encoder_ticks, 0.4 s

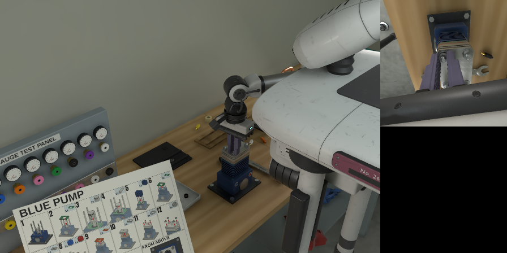R joints 90 110 -68 145 -62 86 139, 494 -46 1005, 1 0 -100, 99 15 1, 12. Torso joints 625. Base. Camera -176 714 1751, 64 -55 -54, -67 -74 -3
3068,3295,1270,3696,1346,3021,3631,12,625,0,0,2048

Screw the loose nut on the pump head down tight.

3068,3299,1268,3695,1350,3021,3644,27,625,0,0,2048
